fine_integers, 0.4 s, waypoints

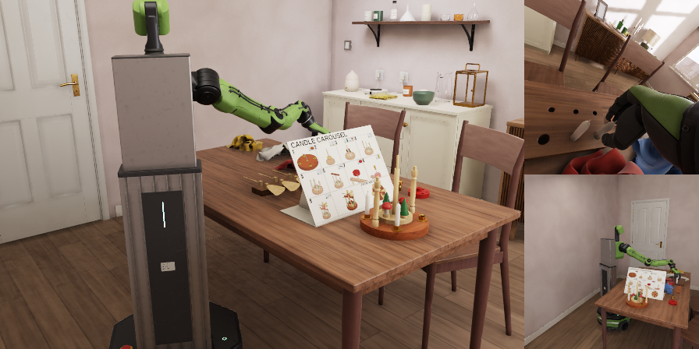R 463 -703 82, -1 -5 -100, -12 -99 5, 26, tips 15 26 125, 23 67 126, 6 67 125, -10 40 66. Base. Camera -1742 -97 672, 94 -14 -30, -15 -99 -2
46270,-70274,8189,30861,-1862,-109,2645,1463,2585,12450,2345,6719,12586,628,6741,12516,-981,4000,6555,0,0,0

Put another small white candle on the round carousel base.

46274,-70196,7494,30821,-1685,-83,2643,1471,2590,12451,2345,6679,12582,624,6666,12511,-983,3996,6560,-3,0,1
